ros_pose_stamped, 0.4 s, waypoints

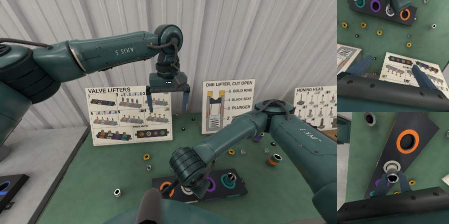R 266 -105 66, 16 -19 -97, 77 64 0, 29. L 446 -49 273, 0 0 -100, 0 100 0, 110. Base. Head -7 38. Camera 115 -11 512, 78 -10 -62, -12 -99 0
right_pose: {position: {x: 0.2658, y: -0.1051, z: 0.0664}, orientation: {x: 0.421, y: 0.898, z: -0.053, w: 0.115}}
right_gripper: {position: 0.0292}
left_pose: {position: {x: 0.4462, y: -0.0493, z: 0.2727}, orientation: {x: 0.000, y: -1.000, z: 0.000, w: 0.000}}
left_gripper: {position: 0.1100}
base: {forward: 0.0000, left: 0.0000, turn_left: 0.000}
head: {pan: -0.121, tilt: 0.663}

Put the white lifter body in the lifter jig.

right_pose: {position: {x: 0.2650, y: -0.1041, z: 0.0648}, orientation: {x: 0.421, y: 0.899, z: -0.053, w: 0.112}}
right_gripper: {position: 0.0004}
left_pose: {position: {x: 0.4461, y: -0.0492, z: 0.2729}, orientation: {x: 0.000, y: -1.000, z: 0.000, w: 0.000}}
base: {forward: -0.0001, left: 0.0000, turn_left: 0.000}
